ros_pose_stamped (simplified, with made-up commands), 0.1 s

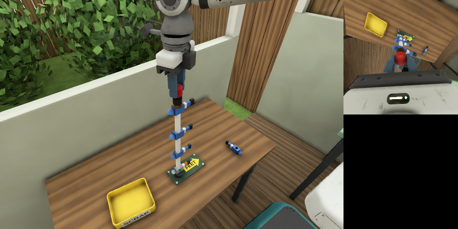R 526 420 460, 0 0 -100, 48 -88 0, 31. Camera 174 643 751, 64 -37 -68, -52 -85 -3
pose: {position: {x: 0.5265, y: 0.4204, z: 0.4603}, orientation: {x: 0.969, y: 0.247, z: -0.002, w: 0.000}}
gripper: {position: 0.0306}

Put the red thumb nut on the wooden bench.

pose: {position: {x: 0.5257, y: 0.4206, z: 0.4730}, orientation: {x: 0.970, y: 0.243, z: -0.002, w: 0.000}}
gripper: {position: 0.0006}
